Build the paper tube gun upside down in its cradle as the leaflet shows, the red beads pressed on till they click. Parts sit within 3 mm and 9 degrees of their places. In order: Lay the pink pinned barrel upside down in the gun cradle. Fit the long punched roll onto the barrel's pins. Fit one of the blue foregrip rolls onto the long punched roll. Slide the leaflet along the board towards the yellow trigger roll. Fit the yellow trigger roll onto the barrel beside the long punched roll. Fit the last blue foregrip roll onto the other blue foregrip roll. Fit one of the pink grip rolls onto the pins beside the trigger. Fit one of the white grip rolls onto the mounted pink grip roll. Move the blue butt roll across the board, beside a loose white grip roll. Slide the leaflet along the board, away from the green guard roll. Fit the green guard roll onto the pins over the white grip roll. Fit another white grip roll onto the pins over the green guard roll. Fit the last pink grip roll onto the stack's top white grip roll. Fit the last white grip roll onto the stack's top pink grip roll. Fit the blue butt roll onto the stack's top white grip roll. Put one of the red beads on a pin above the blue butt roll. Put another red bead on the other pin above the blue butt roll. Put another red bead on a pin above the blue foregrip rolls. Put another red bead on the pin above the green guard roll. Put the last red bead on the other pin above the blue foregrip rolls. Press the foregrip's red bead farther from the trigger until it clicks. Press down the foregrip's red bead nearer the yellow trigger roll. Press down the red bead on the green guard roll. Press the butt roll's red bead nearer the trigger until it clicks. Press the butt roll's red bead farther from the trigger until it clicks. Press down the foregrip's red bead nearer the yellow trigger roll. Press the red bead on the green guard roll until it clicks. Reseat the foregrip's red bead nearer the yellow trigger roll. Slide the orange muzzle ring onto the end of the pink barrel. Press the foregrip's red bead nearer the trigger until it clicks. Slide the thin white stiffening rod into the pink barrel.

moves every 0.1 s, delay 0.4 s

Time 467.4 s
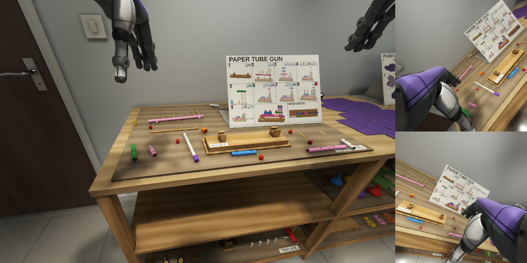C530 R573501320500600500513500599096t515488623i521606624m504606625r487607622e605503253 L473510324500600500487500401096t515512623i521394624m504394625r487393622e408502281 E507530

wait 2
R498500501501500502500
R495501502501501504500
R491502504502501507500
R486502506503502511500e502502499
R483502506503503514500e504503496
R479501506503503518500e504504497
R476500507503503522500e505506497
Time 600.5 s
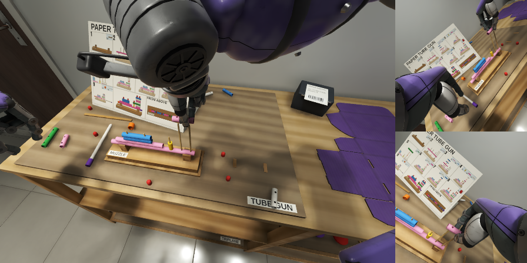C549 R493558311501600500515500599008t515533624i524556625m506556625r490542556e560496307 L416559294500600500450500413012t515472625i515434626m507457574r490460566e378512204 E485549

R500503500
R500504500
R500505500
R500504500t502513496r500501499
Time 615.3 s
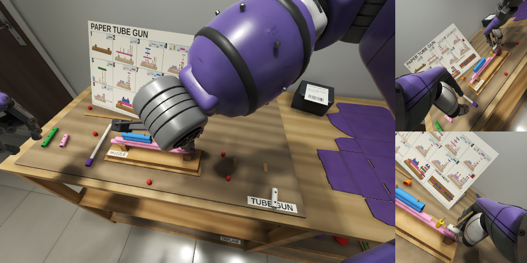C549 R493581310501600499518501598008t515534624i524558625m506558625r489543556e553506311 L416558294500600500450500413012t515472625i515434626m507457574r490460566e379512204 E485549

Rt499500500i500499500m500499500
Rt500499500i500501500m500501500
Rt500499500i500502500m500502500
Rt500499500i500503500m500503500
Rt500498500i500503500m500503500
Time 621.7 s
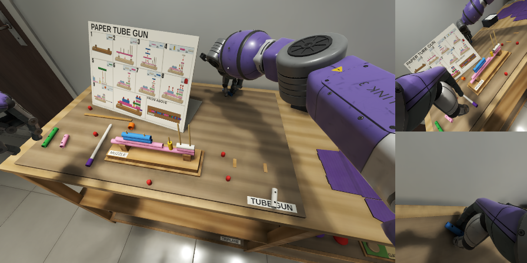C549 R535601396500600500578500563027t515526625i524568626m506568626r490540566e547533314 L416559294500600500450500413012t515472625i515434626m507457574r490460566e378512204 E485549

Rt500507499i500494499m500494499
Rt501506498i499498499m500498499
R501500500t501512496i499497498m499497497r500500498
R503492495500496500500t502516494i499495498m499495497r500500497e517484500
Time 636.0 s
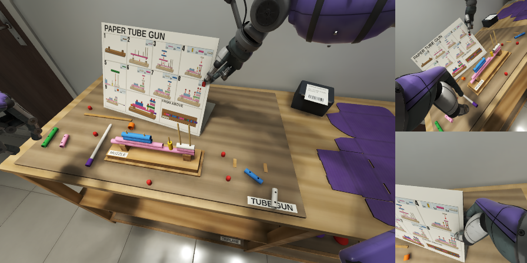C549 R509561357432571483531550581000t515537624i523551625m507551625r490541560e591507298 L416558294500600500450500413012t515472625i515434626m507457574r490460566e379512204 E485549

R526500490r500501499
R526500490
R526500490
R526500491
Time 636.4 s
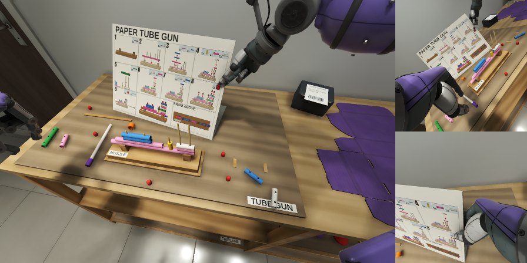C549 R520562354432571483531550581000t515538624i524551625m507551625r490542557e600511292 L416558294500600500450500413012t515472625i515434626m507457574r490460566e378512204 E485549

R526500491
R525500490
R526500490
R527500490
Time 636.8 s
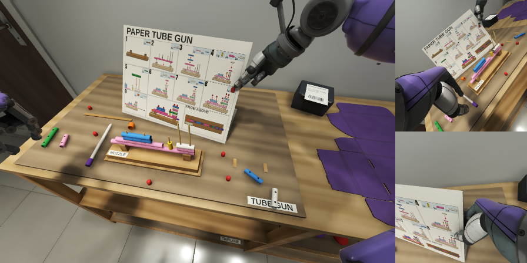C549 R530562350432571483531550581000t515538624i524551625m507551625r490542556e608515285 L416558294500600500450500413012t515472625i515434626m507457574r490460566e379512204 E485549

R526500491
R526501491
R526501490
R526500490
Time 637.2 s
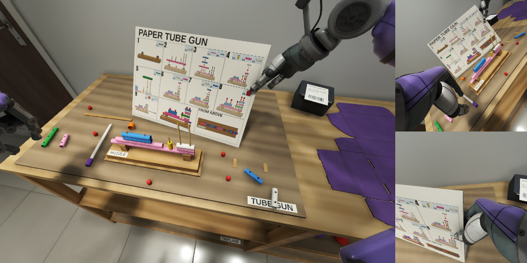C549 R541562346432571483531550581000t515538624i524551625m507551625r490542556e614519277 L416558294500600500450500413012t515472625i515434626m507457574r490460566e379512204 E485549

R526500490
R526501491
R526501491
R526501491
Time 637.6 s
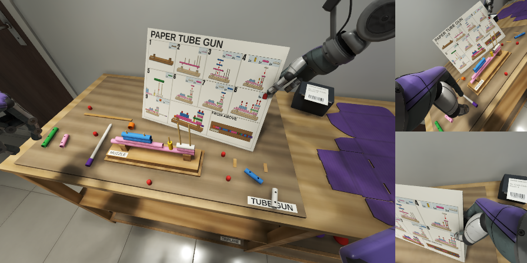C549 R552562342432571483531550581000t516537624i524551625m507551625r490542556e619524268 L416558294500600500450500413012t515472625i515434626m507457574r490460566e379512204 E485549

R527500490
R526500490
R522501492
R518501494
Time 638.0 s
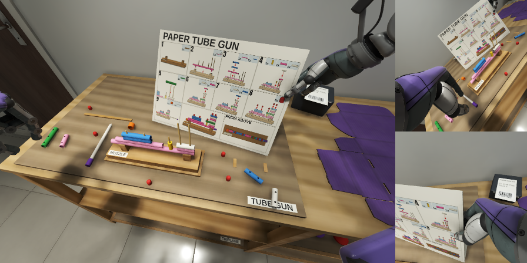C549 R562562338432571483531550581000t516537624i524551625m507551625r490542556e622529261 L416558294500600500450500413012t515472625i515434626m507457574r490460566e379512204 E485549

R511500496
hold
hold
hold
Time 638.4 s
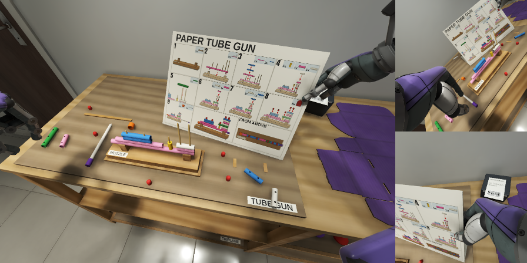C549 R572562334432571483531550581000t516537624i524551625m507551625r490542556e624532254 L416558294500600500450500413012t515472625i515434626m507457574r490460566e378512204 E485549

R502501499
R505501498
R507500498
R507500498
R507501497
R506501497
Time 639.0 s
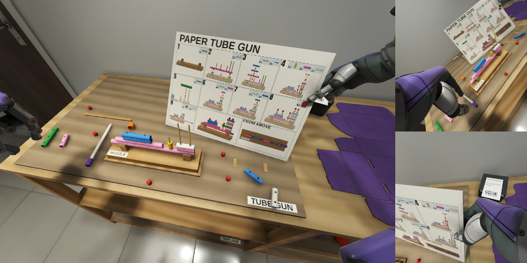C549 R574562333432571482531550581000t516537624i524551625m507551625r490542556e624533252 L416558294500600500450500413012t515472625i515434626m507457574r490460566e379512204 E485549

R504500498
hold
Rt499511496m499495498r500501499
hold
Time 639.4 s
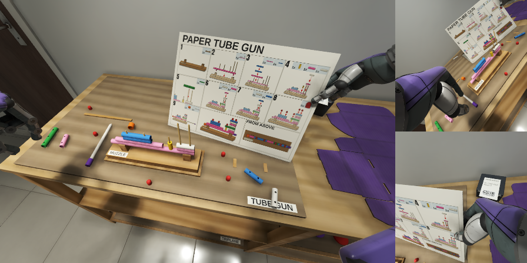C549 R577562332432571482531550581000t516537624i524551625m507551625r490542556e625534251 L416558294500600500450500413012t515472625i515434626m507457574r490460566e379512204 E485549

Rt499508497i499496498m500496498
Rt500503499i500499499m500499499r500499501
Rt500499500i500501500m500501500
Rt500499500i500502500m500502500
Rt500498500i500502500m500502500
Rt500498500i500503500m500503500
Rt500495500i500507501m500507500r500500501
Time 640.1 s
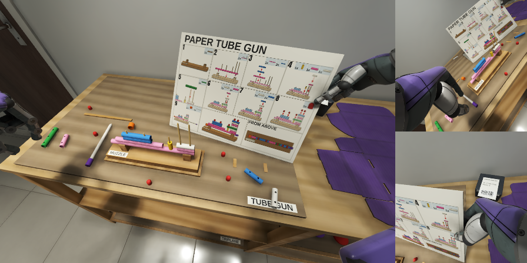C549 R578562332432571482531550581000t515536624i524552625m507551625r490543556e625534250 L416558294500600500450500413012t515472625i515434626m507457574r490460566e378512204 E485549

Rt500490500i500512501m500513500r500499505
Rt500490500i500513500m500513500r500499505
Rt500494500i500509500m500509500r500499506
Rr500499505
hold
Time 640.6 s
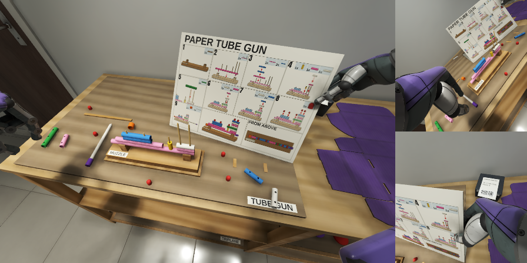C549 R578562332432571482531550581008t515533624i524556625m506556625r490542557e625534250 L416558294500600500450500413012t515472625i515434626m507457574r490460566e378512204 E485549

R502499501
R511494502r500500501
R522488503
R532480498500499500500
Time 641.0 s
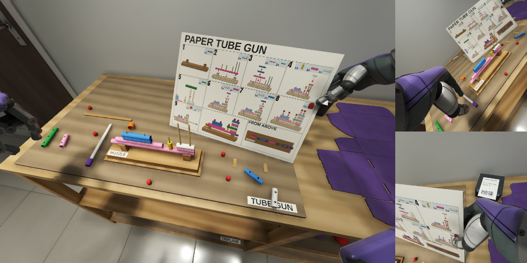C549 R578562332432571482531550581030t515524624i524569625m507569625r490541564e625534250 L416558294500600500450500413012t515472625i515434626m507457574r490460566e378512204 E485549

R535474490500498499500
R526471473501497498500e503500484
R513472458501496497500e503504474
R504473447501495496500e502507470
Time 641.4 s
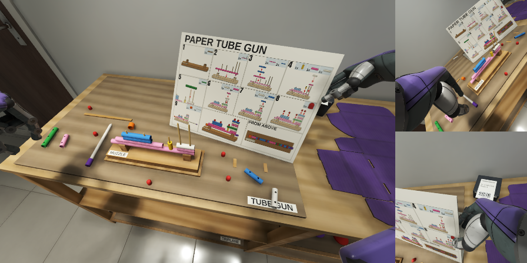C549 R582559333432571482531550581030t515524624i524569625m507569625r490540566e625534250 L416558294500600500450500413012t515472625i515434626m507457574r490460566e379512204 E485549

R496473447501494496500e501505472
R484473459501493495500e501495484
R473473478501492494500
R465477507501492495500
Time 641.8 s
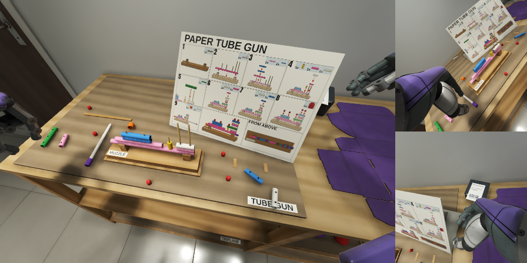C549 R593548323434573481529548582030t515524624i524569625m507569625r490540566e625534244 L416558294500600500450500413012t515472625i515434626m507457574r490460566e378512204 E485549

R463483531501493496500
R464489543501495497500
R467491542502496497500
R472493535502497498500
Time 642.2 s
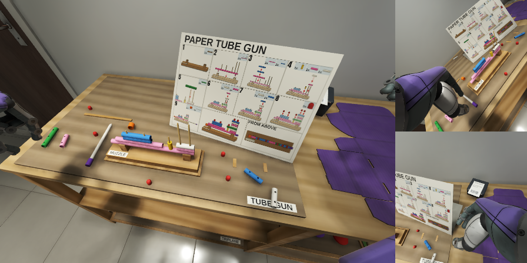C549 R588538306442578477525544586030t515524624i524569625m507569625r490540566e626534238 L416558294500600500450500413012t515472625i515434626m507457574r490460566e378512205 E485549

R477495529502497498500
R483500522501498498500
R487503516501498499500
R493503509
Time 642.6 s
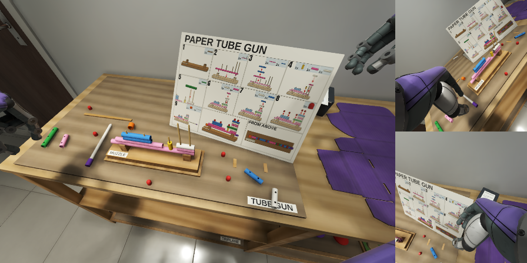C549 R574532320448581474521542589030t515524624i524569625m507569625r490540566e623526256 L416558294499600500450499413012t515472625i515434626m507457574r490460566e378512204 E485549

hold
hold
hold
B500501499
